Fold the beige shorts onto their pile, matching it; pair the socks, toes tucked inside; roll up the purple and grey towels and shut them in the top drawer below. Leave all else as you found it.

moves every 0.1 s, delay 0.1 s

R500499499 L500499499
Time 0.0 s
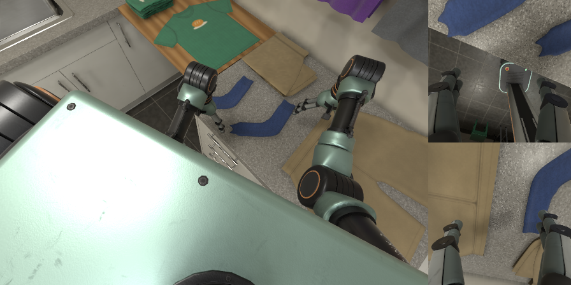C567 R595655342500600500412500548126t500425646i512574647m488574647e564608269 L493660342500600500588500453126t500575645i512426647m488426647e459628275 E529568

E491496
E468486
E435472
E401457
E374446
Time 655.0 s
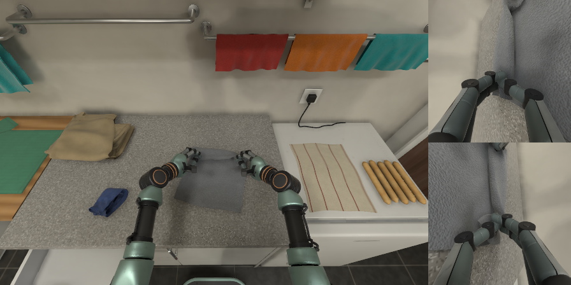C549 R528661368449548572500417556000t500496643i512493643m488506647e558631247 L484661371550548572501583444000t500504644i512503644m488494647e455630249 E500550

R499502496492500500500 L499502497493500500500
R499501497495500500500 L500501497495499500500
R500500498497499500500
hold
L500499499
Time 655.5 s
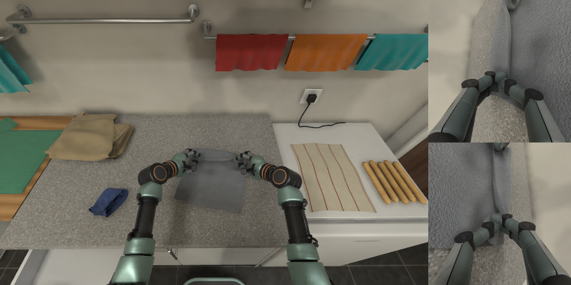C549 R528662367449554567499422563000t500496643i512493643m488506647e558631249 L484662370549554568501578437000t500504644i512503644m488494647e455630250 E500550

hold
hold
R499499497 L499499499499500501500
R499500495499500500500 L499499498
R499500493498500500500 L500499497498500500500
R500499493498500500500 L500500496
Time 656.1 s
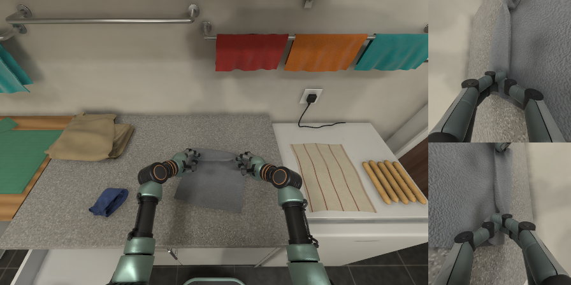C549 R528662366449556566499423564000t500496643i512493643m488506647e558631248 L484663369549556567501576436000t500504644i512503644m488494647e455630250 E500550

R500499493498500500500 L500499497498500500500
R500499495
R499500497
hold
L499499498
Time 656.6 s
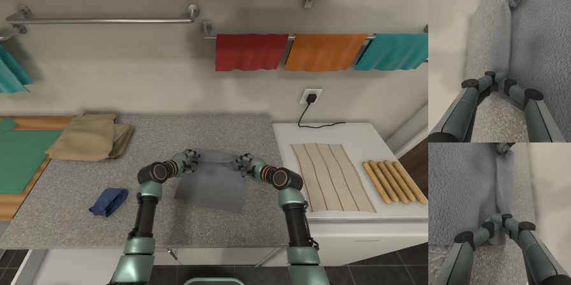C549 R527663364449556565499424565000t500496643i512493643m488506647e558631246 L484663369549557566501576435000t500504644i512503644m488494647e456630250 E500550

hold
R500498498499500500500t500524484m500476486 Lt500473482i500516490m500525486
R500497498496500500500t500513492i500498497m500487492 L500498499497500499500t500484489i500505495m500514491
R500496498493500500500t500491500i500520503m500508498 L500497498493500499500t500508499i500483502m500493498
R500496497492500500500t500477503i500534504m500523500 L500496497491501500500t500521501i500474503m500478500
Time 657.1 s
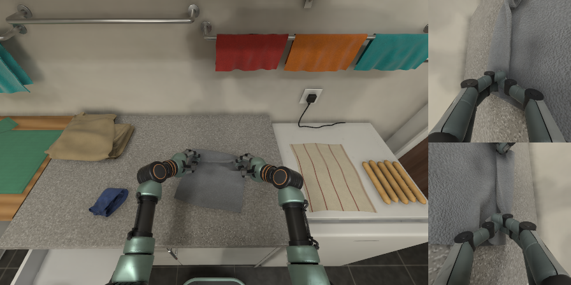C549 R527662364449560562499428569000t500495642i512497643m488508646e558631248 L483662368549559564501572431000t500505643i512499643m488492646e455630252 E500550

R500495497491500500500t500473503i500531504m500524500 L500496497491501500500t500525502i500477503m500475500
R500495496491500500500t500478502i500523502m500519501 L500496497491501500500t500523502i500479502
R500496496490500500500t500485500m500508500 L500497496490500500500t500511500m500492500
R500497496491500500500t500489500m500502500 L500497496491500500500t500504500
R500498496491500500500 L500498496491500500500
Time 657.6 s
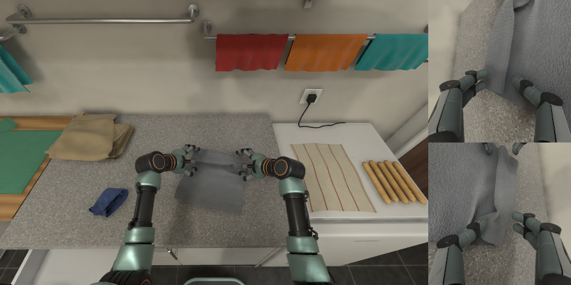C549 R527660362449569551499440580046t500468645i512530647m488531647e558630253 L484661367550569552501560420045t500532645i512471647m488469647e455629257 E500550

R500498495491500500500t500494501 L500498495491500500500
R500498495491500500500t500496501 L500498496491500501500
R500499495491500500500 L500498495491500501500
R500499496491500500500t500499501 L500498496491500500500
R500499496491500500500t500501501 L500499495491500500500
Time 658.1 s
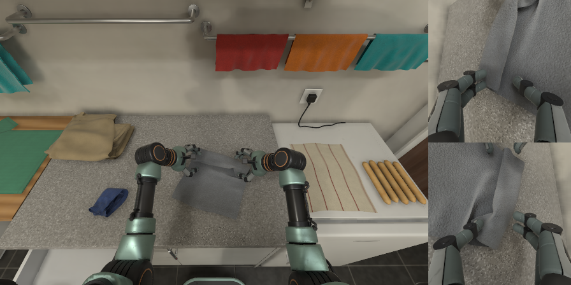C549 R528660360449577539499454589050t500464646i512531647m488531647e558629258 L484661364550577540501546411045t500532645i512470647m488469647e455627262 E500550

R500498496491500500500 L500499495491500500500
R500499495491500500500t500502500 L500499495491500500500
R500500495491500500500t500502500 L500500495491500500500
R500500496491499500500t500502500 L500500496491500500500
R500500497492499500500t500502500 L500501497491500500500
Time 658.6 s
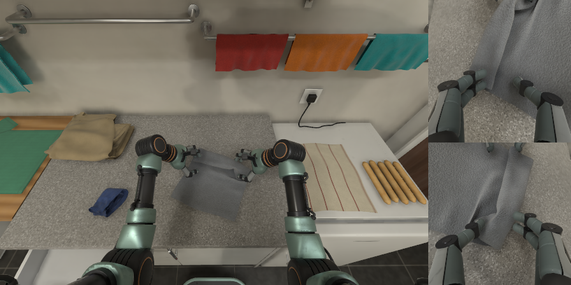C549 R528661357449582526499469595047t500467646i512531647m488531647e558628264 L484661362550582527501531405045t500532645i512470647m488469647e455626267 E500550

R500500498495500500500
L499499499498500500500
hold
hold
hold
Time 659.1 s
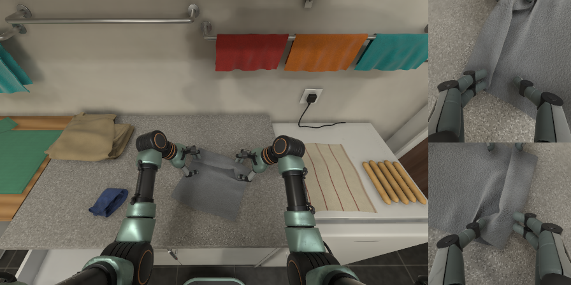C549 R528661357449583522499474596046t500468646i512531647m488531647e558627266 L483661362550584523501526403045t500532645i512470647m488469647e454625269 E500550

R500499502
R500500506
R501500509
R501500511
R501499512
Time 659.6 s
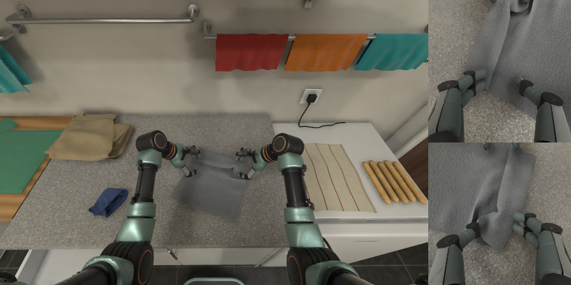C549 R528661361449583522499474596046t500468646i512531647m488531647e559626269 L483662362550584523501526403045t500532645i512470647m488469647e454625269 E500550

R501499512
R500499512
R500499511
R500499508
R500499505
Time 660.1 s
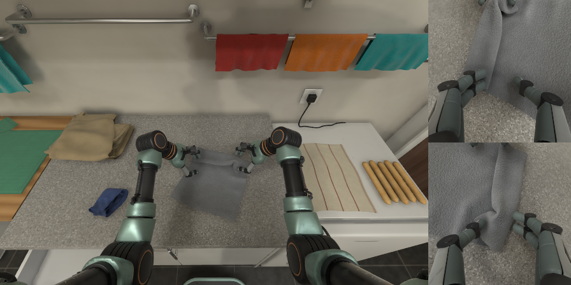C549 R528661367449583522499474597046t500468646i512531647m488531647e559624275 L483662362550584523501526403045t500532645i512470647m488469647e454625269 E500550

R499499503
hold
R500499499
hold
hold
R500496497 L500496498
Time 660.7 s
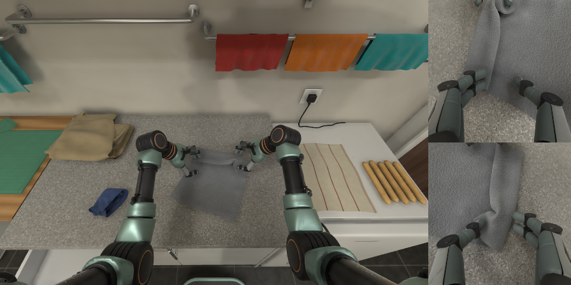C549 R528661368449583522499474596046t500468646i512531647m488531647e559623276 L483662362550584523501526403045t500532645i512470647m488469647e454625269 E500550

R500493496 L500492497
R500489495499500500500 L500488498
R499486493 L501486499499500501500
R498484493498500499500 L501485502498500501500
R498485494497500499500 L502485505497500501500
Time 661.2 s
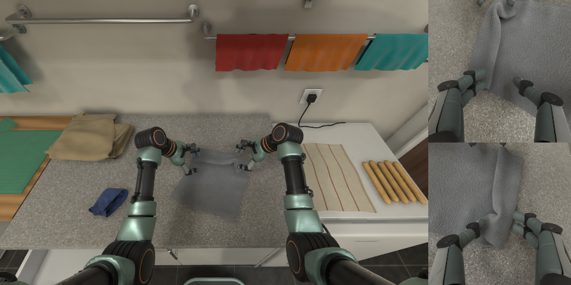C549 R528656365450584521499475597046t500468646i512531647m488531647e558624275 L484656362549584522501525403045t500532645i512470647m488469647e455624271 E500550

R497487499496500500500 L502489509496500501500
R496491503496500500500 L503491513496500501500
R496494507496500499500 L503494514497500501500
R496495507497500499500 L503494514498500501500
R496496507497500499500 L502496514498500501500
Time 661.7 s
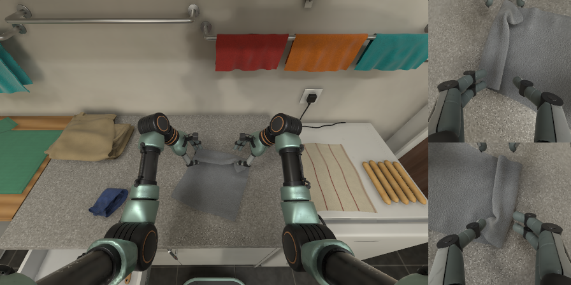C549 R526652367451586515499482598046t500468646i512531647m488531647e557621280 L485652368547586517501519402045t500532645i512470647m488469647e456619280 E500550

R496497506496500499500 L502497514497499501500
R496498507495500500500 L502499515495499501500
R496500507494500500500 L502500515493500500500
R496501507494500500500 L502501515493500500500
R495502507494500500500 L502502515493500501500
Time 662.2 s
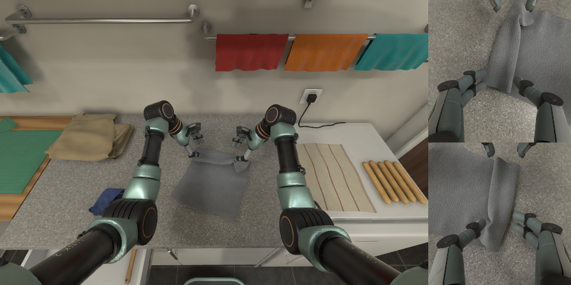C549 R524652371451587507499491600046t500468646i512531647m488531647e555615288 L486652376547588508501509400045t500532645i512470647m488469647e454611292 E500550

R495502507494500500500 L502503515493500501500
R496502506494500500500 L502503514494500501500
R497502504495500500500 L501503511496500500500
R498501502497500500500 L501502507497500500500
hold
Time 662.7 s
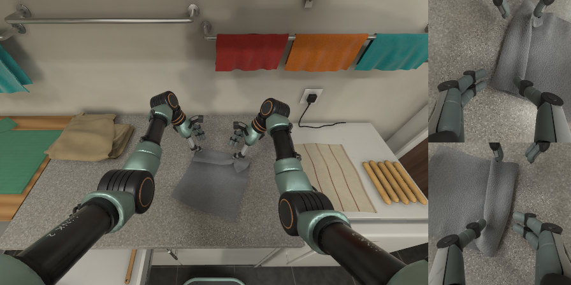C549 R522654374451587498499501600046t500468646i512531647m488531647e555610295 L487655383546589499501498400045t500532645i512470647m488469647e453598303 E500550

R499499499
hold
hold
hold
hold
R500501501500502500500t500505500i500495500m500495500 L501501499t500495500i500504500m500505500
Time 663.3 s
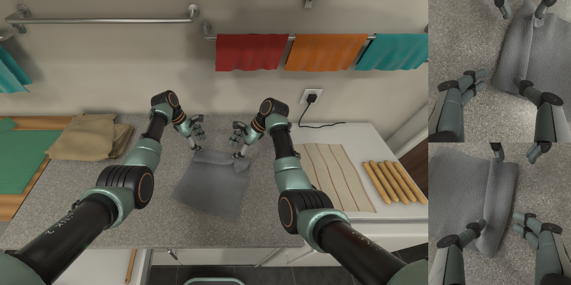C549 R522654374451587499499501600046t500468646i512531647m488531647e555610295 L487655383546589499501498400045t500532645i512470647m488469647e453598304 E500550

R499503502500505500500 L502503499500501500500
R498506503500508501500t500504499i500498500m500498500 L504505500500502500500t500499500i500502500m500501500
R497508504500510501500t500513496i500491498m500491498 L505506501500503499500t500493498i500507498m500506498
R498509504500511501500t500501500i500499500m500499500 L504506500500503499500t500499500i500501500m500501500
R498508503500510501500 L502506499500503499500t500494499i500505499m500505499
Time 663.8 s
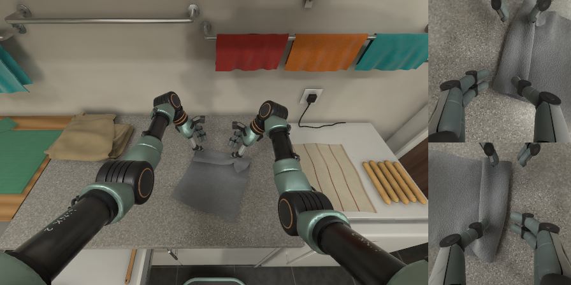C549 R521657376451587504511501599029t500478644i512524646m488524646e554611294 L489657384546589497497498400033t500525644i512476646m488475646e454593307 E500550

R498508501500509501500 L501507499t500502501i500498501m500499501
R499509500500507500500 L501508498500502500500
R500511499500504500500t500499500 L500509498
R500511499 L500509497i500499500e499473513
R500509499 L499507497501499500500e499483508
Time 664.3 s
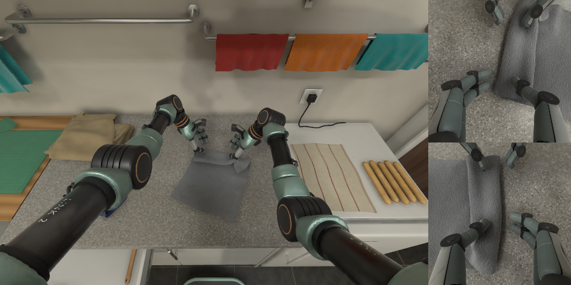C549 R520662378451586510523502597035t500473646i512525647m488526647e554613292 L490663385547588495494498400034t500526645i512475647m488475647e453583313 E500550

R500506499 L500505496e500492503
L499502496
hold
hold
R500500499
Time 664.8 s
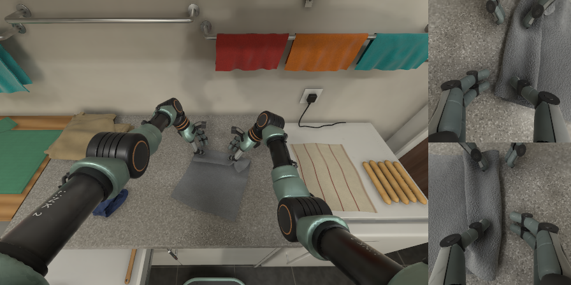C549 R520664378451586510523502597035t500473646i512525647m488526647e554612292 L489665385547588496495499400035t500526645i512475647m488475647e453581314 E500550

hold
hold
R500499497t500505500i500495500m500495500 L500499495t500496500i500505500m500505500e500505498
R499500496 L500499494499501500500e500510494
R499500495501500500500t500505500i500495500m500495500 L500499493t500496500i500505500m500505500e500516491
R499499496t500505500i500495500m500495500 L499499494t500496500i500505500m500505500e500518490
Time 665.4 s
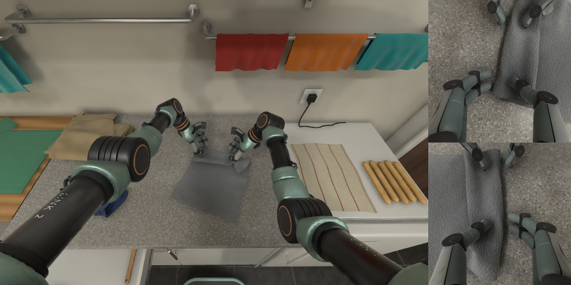C549 R520664377451586510523502597026t500478645i512521647m488521647e554613291 L489665384547588495494497400026t500523645i512479647m488479647e453585312 E500550

R499499496t500505500i500495500m500495500 L499499494t500496500i500505500m500505500e500516489
R499500496t500505500i500495500m500495500 L499499494t500496501i500505500m500505500e500514490
R499499496t500505500i500495500m500495500 L500499494501500500500t500496501i500505500m500505500e500512492
R499499496501500499500t500505500i500495500m500495500 L500499494t500496500i500505500m500505500
R499499496t500505500i500495500m500495500 L500499494t500495500i500505500m500505500
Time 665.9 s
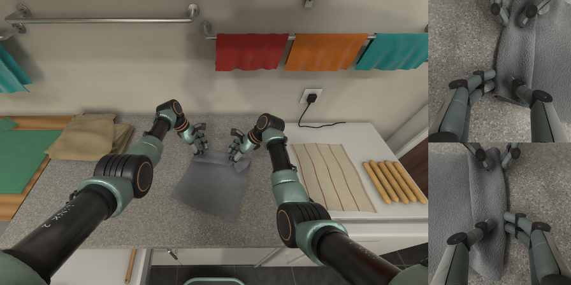C549 R520664375451587511523501597013t500484646i512514647m488515647e554615289 L489665382547588496494498400013t500516646i512486647m488486647e453594307 E500550

R499500496501500500500t500505500i500495500m500495500 L500499494t500495500i500505500m500506500
R499500497501500500500t500506500i500495500m500494500 L500499496501500500500t500495500i500506500m500506500
R500500498501500500500t500506500i500494500m500494500 Lt500495500i500506500m500507499
R500500499501500500500t500507499i500493499m500493499 L500499498501500500500t500494500i500506500m500508499
R500500499501500500500t500507499i500493499m500492499 L500499498501500500500t500494500i500506500m500508499
